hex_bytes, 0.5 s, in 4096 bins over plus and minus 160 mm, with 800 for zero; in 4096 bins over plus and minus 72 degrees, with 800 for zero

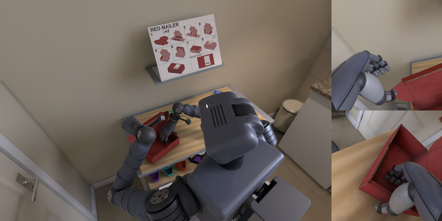R -31 907 692, 7 100 6, -75 9 -66, 60, tips 15 9 125, 21 84 126, 4 85 125, -12 85 122, -28 87 109. L -203 661 584, -16 89 42, 67 41 -62, 46, tips 15 -16 124, 21 -77 125, 4 -78 126, -13 -78 122, -27 -80 109. Base. Camera 940, -5 69 73, 100 7 0

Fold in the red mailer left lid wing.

80080080080080080061B80080080080080080080080080080080080080080080042070AB73736AEF6C7855800800800800800800800800800800800800800800800800800800
